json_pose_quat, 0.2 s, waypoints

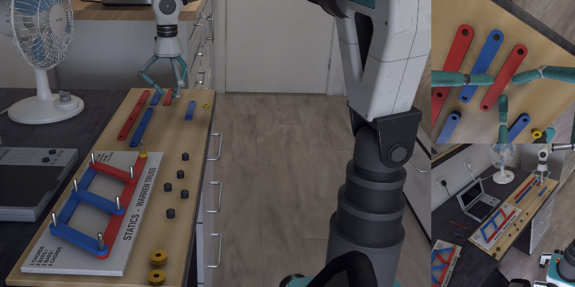R 385 -550 2, 0 0 -100, -97 24 0, 31, tips 0 -22 167, 19 11 167, -19 11 168. Base. Camera 495 778 513, -16 -88 -44, -98 19 0
{"arm": {"position": [0.385, -0.550, 0.002], "rotation": [0.000, 0.615, -0.789, 0.000], "gripper": 0.031, "thumb": [0.000, -0.022, 0.167], "index": [0.019, 0.011, 0.167], "middle": [-0.019, 0.011, 0.168]}, "base": [0.000, 0.000, 0.000]}

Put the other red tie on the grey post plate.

{"arm": {"position": [0.385, -0.549, -0.007], "index": [0.018, 0.011, 0.167]}}
